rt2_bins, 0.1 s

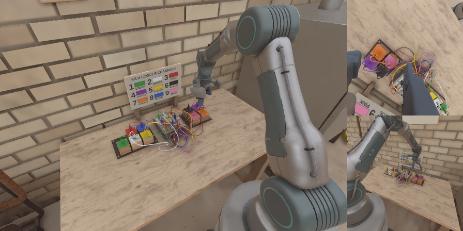R 602 -194 221, -1 3 -100, -41 91 3, 90. Base. Camera 45 324 760, 66 -40 -64, -54 -84 -3

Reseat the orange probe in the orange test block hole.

0 124 132 128 128 128 128 0 128 128 128
